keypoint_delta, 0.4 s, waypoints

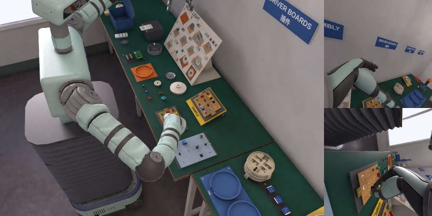R 50 1001 752, 42 85 31, -60 0 80, 1, tips 13 30 105, 14 50 105, 6 37 53. L 69 561 1015, 19 44 -88, -98 -1 -22, 81, tips 13 10 103, 18 -89 104, 3 -89 105. Base. Camera 1056, -1 76 65, 100 1 0

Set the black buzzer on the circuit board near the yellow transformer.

R519506516450500551446499531t501510497i501490497m500500500 L500500500 B500500500
